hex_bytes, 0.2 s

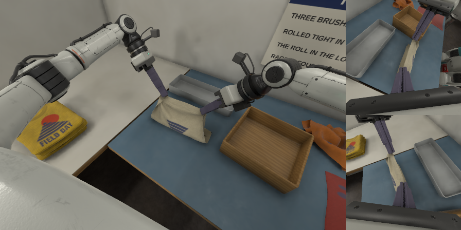R 116 401 384, -48 81 33, 81 27 52, 2. L -35 397 476, 48 81 -33, -5 -35 -94, 2. Base. Head 25 48. Camera 522, 0 74 67, 100 0 0

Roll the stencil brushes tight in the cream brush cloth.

82C89185C7C47B398DF8C83375A85C8387C966FF8F800800800800800
